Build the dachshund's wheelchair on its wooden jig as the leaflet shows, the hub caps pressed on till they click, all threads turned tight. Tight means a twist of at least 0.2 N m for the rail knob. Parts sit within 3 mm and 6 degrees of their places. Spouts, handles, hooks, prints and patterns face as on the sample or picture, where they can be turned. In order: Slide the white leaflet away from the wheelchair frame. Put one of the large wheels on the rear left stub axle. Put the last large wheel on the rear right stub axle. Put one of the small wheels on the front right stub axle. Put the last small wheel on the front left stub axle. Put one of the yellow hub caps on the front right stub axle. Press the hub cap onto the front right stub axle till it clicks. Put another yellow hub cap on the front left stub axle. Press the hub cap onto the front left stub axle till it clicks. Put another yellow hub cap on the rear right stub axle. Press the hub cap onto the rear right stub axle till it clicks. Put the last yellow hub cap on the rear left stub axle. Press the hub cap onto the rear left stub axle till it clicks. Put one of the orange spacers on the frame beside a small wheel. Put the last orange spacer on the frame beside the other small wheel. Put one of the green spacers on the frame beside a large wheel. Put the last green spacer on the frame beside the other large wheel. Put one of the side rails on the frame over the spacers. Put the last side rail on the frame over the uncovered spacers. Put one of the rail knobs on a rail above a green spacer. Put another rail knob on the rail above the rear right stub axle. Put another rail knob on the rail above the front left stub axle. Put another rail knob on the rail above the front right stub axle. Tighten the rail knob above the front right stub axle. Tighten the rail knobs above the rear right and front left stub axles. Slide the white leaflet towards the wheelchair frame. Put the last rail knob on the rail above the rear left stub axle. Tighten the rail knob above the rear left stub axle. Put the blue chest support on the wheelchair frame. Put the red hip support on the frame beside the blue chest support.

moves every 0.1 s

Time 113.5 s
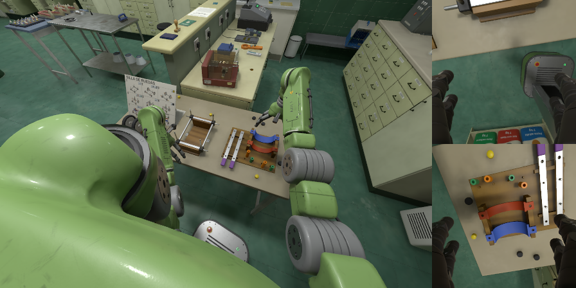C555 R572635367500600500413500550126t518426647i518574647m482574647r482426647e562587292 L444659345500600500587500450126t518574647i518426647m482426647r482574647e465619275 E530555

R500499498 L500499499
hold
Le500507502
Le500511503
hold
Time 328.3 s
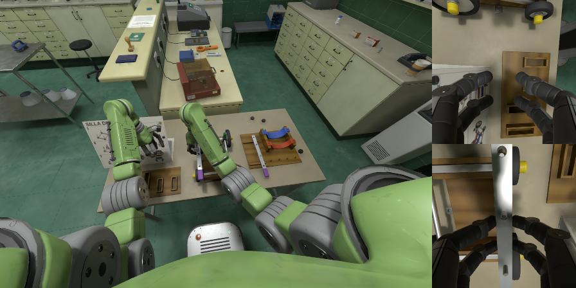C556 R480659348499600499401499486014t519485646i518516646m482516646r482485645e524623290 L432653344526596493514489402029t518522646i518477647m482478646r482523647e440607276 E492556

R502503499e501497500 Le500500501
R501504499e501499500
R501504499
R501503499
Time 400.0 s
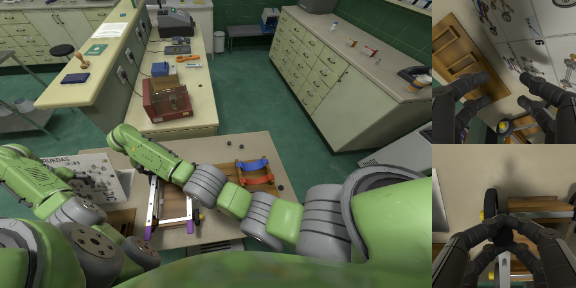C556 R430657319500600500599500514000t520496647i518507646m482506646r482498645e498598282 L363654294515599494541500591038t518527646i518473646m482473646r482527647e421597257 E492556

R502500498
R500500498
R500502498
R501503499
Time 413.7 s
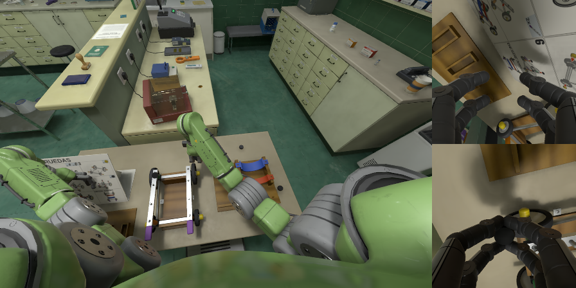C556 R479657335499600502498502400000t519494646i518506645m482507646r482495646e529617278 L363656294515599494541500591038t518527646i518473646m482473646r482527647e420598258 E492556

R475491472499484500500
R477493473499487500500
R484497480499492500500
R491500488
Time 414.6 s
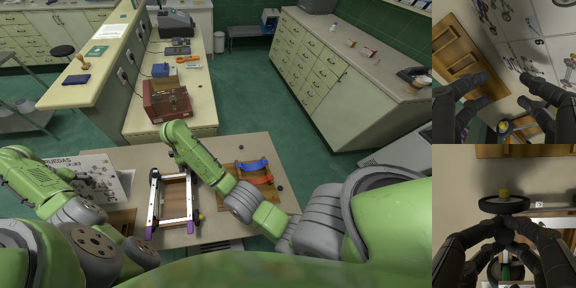C556 R469656324500600500514500401000t519494646i518506645m482507646r482495646e525615275 L363656294515599494541500591038t518527646i518473646m482473646r482527647e420598258 E492556

R501501499
R501502499
R501502499
R501502499
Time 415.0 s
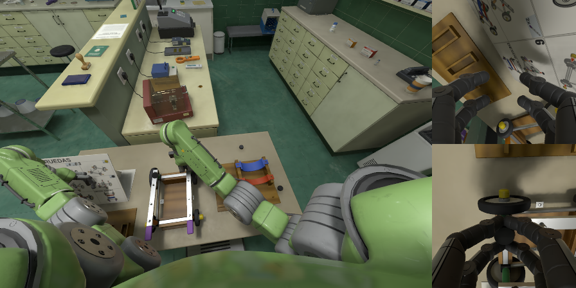C556 R469657324500600500514500401000t519494646i518506645m482507646r482495646e525616275 L363656294515599494541500591038t518527646i518473646m482473646r482527647e420598258 E492556

R501503499
R501504499
R501504499
R501504500500500500500
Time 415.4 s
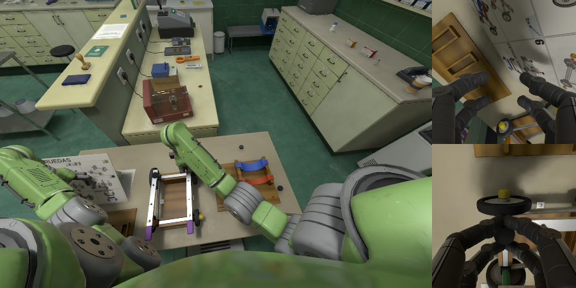C556 R469659324500600500514500401000t519494646i518506645m482507646r482495646e525617275 L363656294515599494541500591038t518527646i518473646m482473646r482527647e420598258 E492556

R501505499
R502505499
R501504499
R501503499
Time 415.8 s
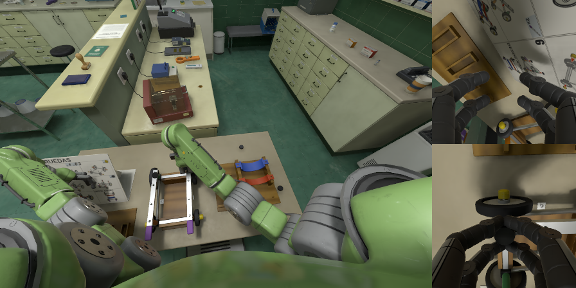C556 R469661324500600500514500401000t519494645i518506645m482507646r482496646e526618275 L363656294515599494541500591038t518527646i518473646m482473646r482527647e420598258 E492556

hold
hold
hold
R502500500500504500500
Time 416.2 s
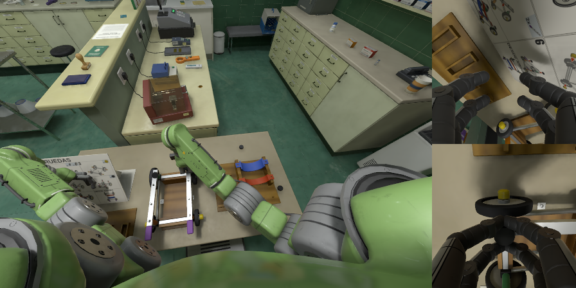C556 R469661324499600500513500401000t519496645i518505645m482505645r482497645e526619275 L363656294515599494541500591038t518527646i518473646m482473646r482527647e420598258 E492556

R502500500500523500500
R502500500500543500500
R501500499500553500500
R501500499500554500500e498505502
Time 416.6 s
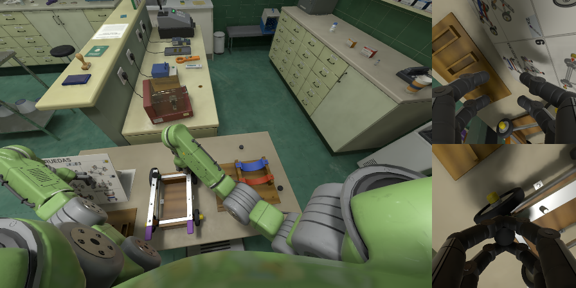C556 R469661324500600500451500413000t519496645i518504645m482505645r482498645e525621275 L363656294515599494541500591038t518527646i518473646m482473646r482527647e420598258 E492556

R501500500500554500500e499501501
R501500500500554500500e499499501
R501500499500554500500
R501500499500554500500
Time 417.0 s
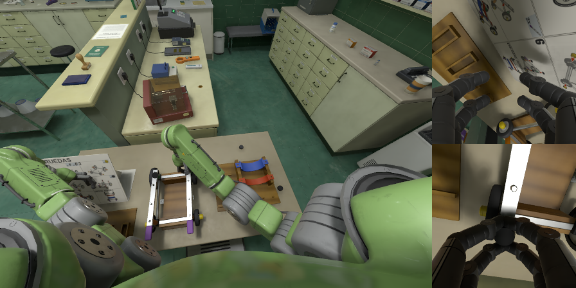C556 R469661324500600501403500476000t519496645i518504644m482505645r482498645e525622275 L363656294515599494541500591038t518527646i518473646m482473646r482527647e420598258 E492556

R501500500500554500500
R501500500500554500500
R501499499500555501500
R502499499500554501500
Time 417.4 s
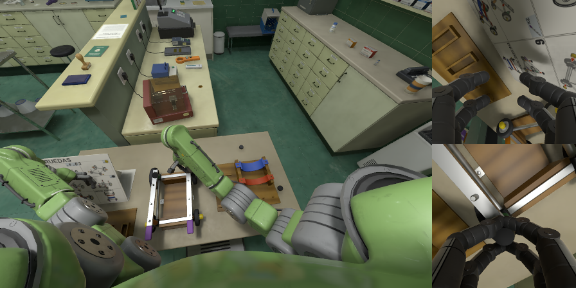C556 R469661324500600501417500555000t519496645i518504644m482505645r482498645e524626276 L363656294515599494541500591038t518527646i518473646m482473646r482527647e420598258 E492556

R501500500500554500500
R501499500500554500500
R502499499500554500500
R502499499500550500500
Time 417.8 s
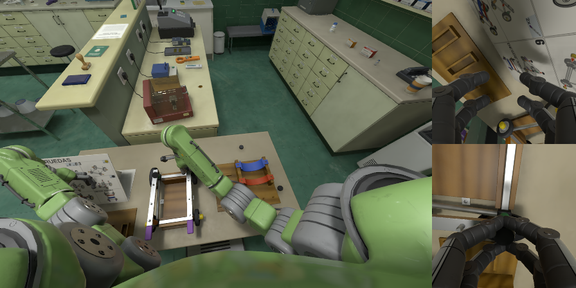C556 R469661324501600500483500599000t519495645i518504644m482505645r482498645e523627277 L363656294515599494541500591038t518527646i518473646m482473646r482527647e421598258 E492556

R501499499500531501500
R501499499500511501500
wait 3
Rt499501499i500498498m500496497r500504497
Rt499491501i500508501m500507500r500491500
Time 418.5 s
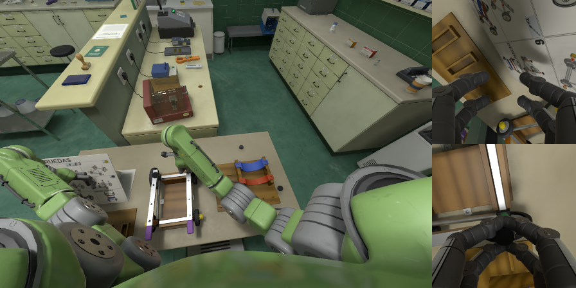C556 R469661324500600500501500600000t519495645i518504644m482505645r482498645e523627276 L363656294515599494541500591038t518527646i518473646m482473646r482527647e420598258 E492556

Rt499485501i500516502m500514501r500483501
Rt499485502i500517503m500515502r500482502
Rt500491501i500514502m500512502r500484502
Ri500505501m500505501r500494501
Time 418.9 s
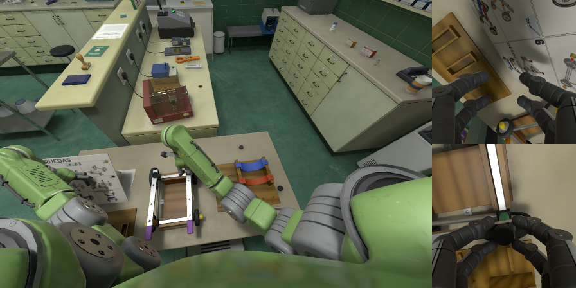C556 R469661324500600500501500600024t518480647i518520647m482520647r482480647e523627276 L363656294515599494541500591038t518527646i518473646m482473646r482527647e420598258 E492556

Rt501500500i500501500m500501500r500499500
Rt500501500
R502495499
R502490499i500499500
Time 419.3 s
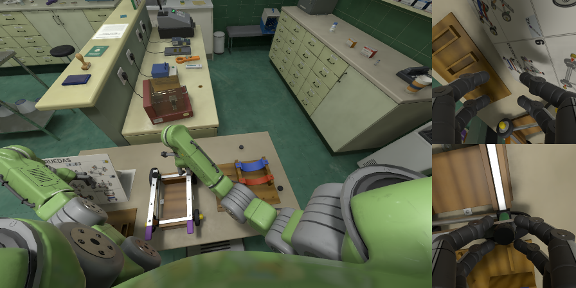C556 R469660324500600500501500600026t518480647i518521647m482521647r482479647e524626276 L363656294515599494541500591038t518527646i518473646m482473646r482527647e420598258 E492556

R502488499
R501488499
R501493499
hold
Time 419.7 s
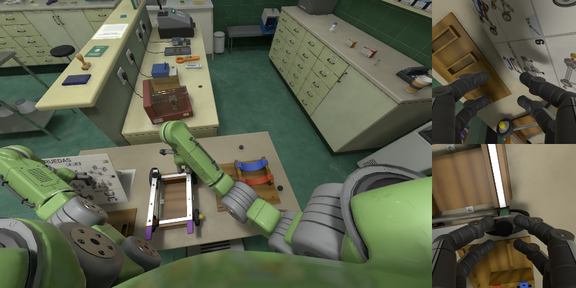C556 R469656324500600500501500600025t518480647i518521647m482521647r482479647e524622276 L363656294515599494541500591038t518527646i518473646m482473646r482527647e420598258 E492556

hold
R508493505500499500500
R517488512500497500500
R528488519501492500500
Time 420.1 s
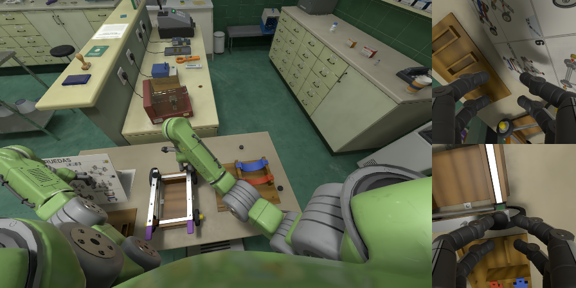C556 R473654327500600500499500600025t518480647i518521647m482521647r482479647e525619277 L363656294515599494541500591038t518527646i518473646m482473646r482527647e421598258 E492556

R536491524501487501500
R540496526501484501500
R541501527501482500500
R541505526501482499500
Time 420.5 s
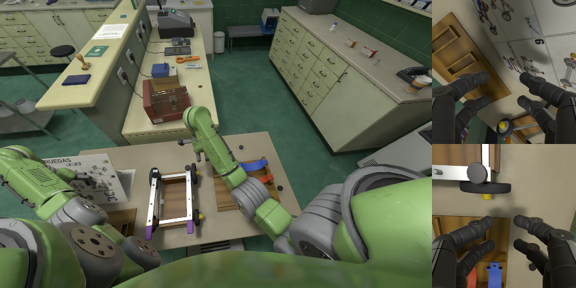C556 R489652338498600501476499597025t518480647i518521647m482521647r482479647e532617279 L363656294515599494541500591038t518527646i518473646m482473646r482527647e420598258 E492556

R540507525501482500500
R540510525501482500500
R540513525501483499500
R539515524501483499500
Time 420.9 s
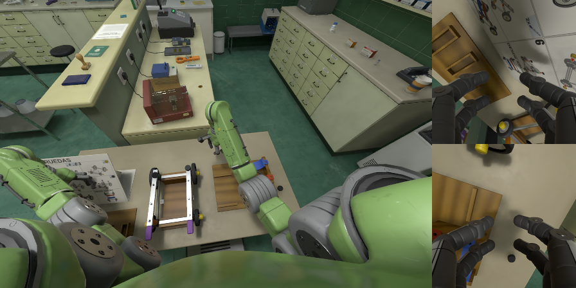C556 R506657350498600501451498587025t518480647i518521647m482521647r482479647e537618282 L363656294515599494541500591038t518527646i518473646m482473646r482527647e420598258 E492556

R538516524501482500500
R537519523501482500500
R537521523501482499500
R536522523501482499500
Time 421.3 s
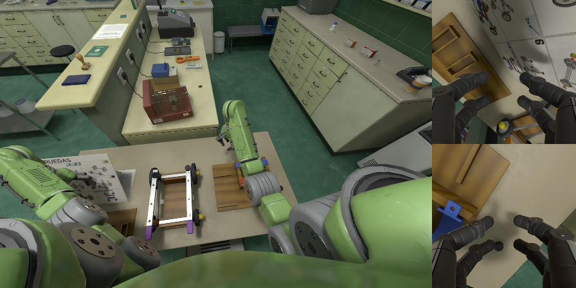C556 R522665361498600501429498570025t518480647i518521647m482521647r482479647e542620287 L363656294515599494541500591038t518527646i518473646m482473646r482527647e420598257 E492556

R534524522500483499500
R534526521500483499500
R532527521501483499500
R529529519501485499500
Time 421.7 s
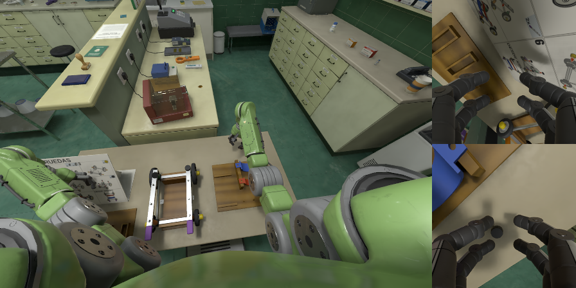C556 R536677371499600500413499549025t518480647i518521647m482521647r482479647e546621294 L363656293515599494541500591038t518527646i518473646m482473646r482527647e420598257 E492556

R525528517501488499500
R517522511501493499500
R508515506
R503508502
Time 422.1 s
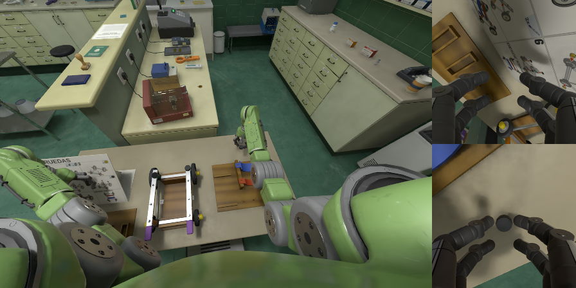C556 R544687376500600500408500538025t518480647i518521647m482521647r482479647e548622299 L363656293514599494541500591038t518527646i518473646m482473646r482527647e420598257 E492556

hold
R501500498500500500500
hold
hold
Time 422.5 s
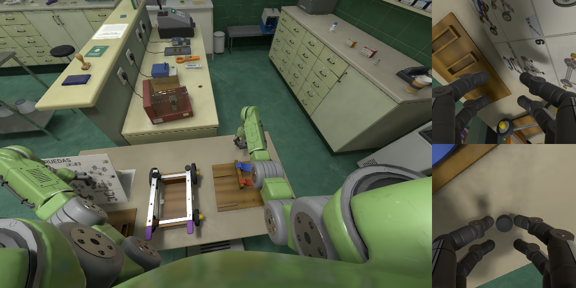C556 R544688377500600500408500538025t518480647i518521647m482521647r482479647e549622299 L363656293515599494541500591038t518527646i518473646m482473646r482527647e420598257 E492556

R500510499
R500519499
R500518499
R501512499
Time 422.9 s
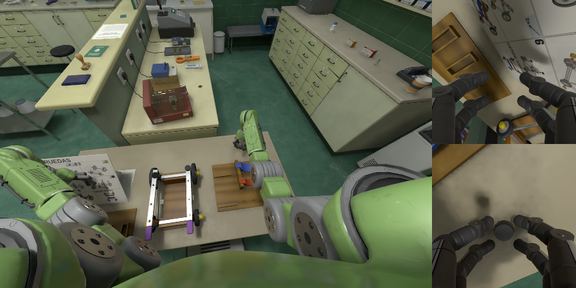C556 R544694376500600500408500538025t518480647i518521647m482521647r482479647e548623300 L363656293514599494541500591038t518527646i518473646m482473646r482527647e420598257 E492556

R501507499
hold
hold
Rt500503500i500496500m500497500r500503500
Rt500505500i500494500m500495500r500505500
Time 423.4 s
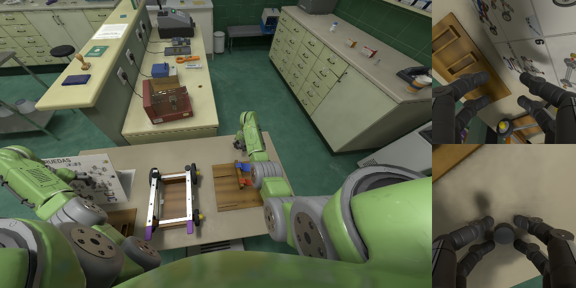C556 R544696377500600500408500538023t518481647i518520647m482520647r482480647e548624300 L363656293514599494541500591038t518527646i518473646m482473646r482527647e420598257 E492556

Rt500505500m500495500r500505500
Rt500505500i500494500m500495500r500505500
Rt500505500i500494500m500495500r500505500
Rt500505500i500494500m500495500r500505500
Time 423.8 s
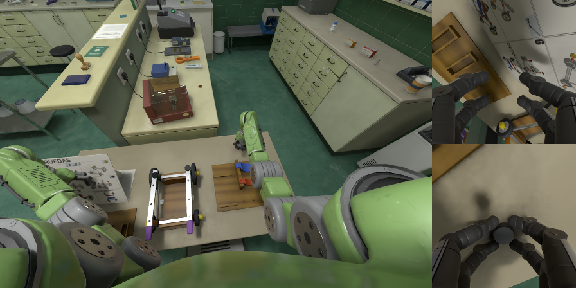C556 R544696377500600500408500538010t518487647i518513647m482514647r482486647e548624300 L363656293515599494541500591038t518527646i518473646m482473646r482527647e420598257 E492556

Rt500505500i500494500m500495500r500505500
Rt500505500i500494500m500495500r500505500
Rt500505500i500499499m500495500r500501500
Rt500502499i500495498m500496498r500504498
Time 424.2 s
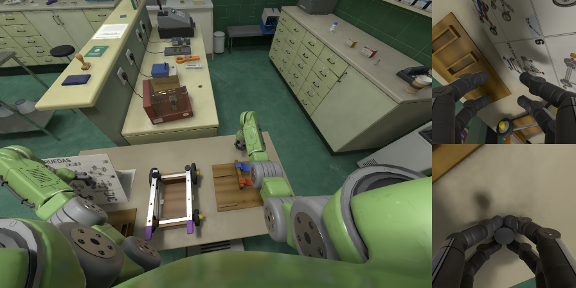C556 R544696377500600500408500538000t518492647i518508648m482510647r482489647e548624300 L363656293515599494541500591038t518527646i518473646m482473646r482527647e420598257 E492556

Rt500504498i500491496m500491496r500509496
Rt500507496i500486494m500488494r500514494
Rt500508496i500487494
Rt500509496i500487494m500489495r500512495
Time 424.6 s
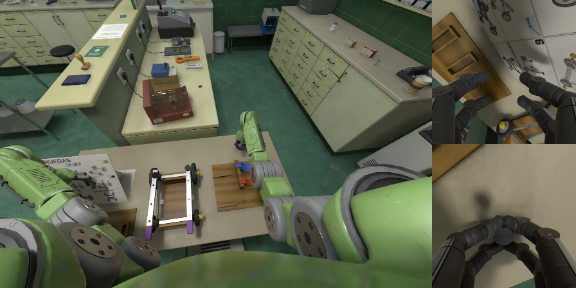C556 R544696377500600500408500538000t519494646i518506646m482506645r482493645e548624300 L363656293515599494541500591038t518527646i518473646m482473646r482527647e420598257 E492556

hold
Ri500487494
hold
hold
